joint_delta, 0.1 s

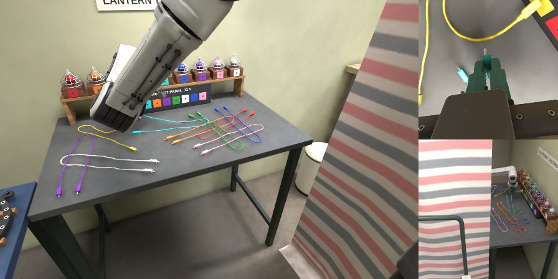R joints -62 41 73 92 -18 -96 -73, 832 151 891, 19 33 -92, 87 -49 0, 11. Torso joints 554. Base. Camera -33 187 1309, 76 -33 -56, -39 -92 1

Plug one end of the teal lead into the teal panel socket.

R473526534531445542625489 T499 B500500500
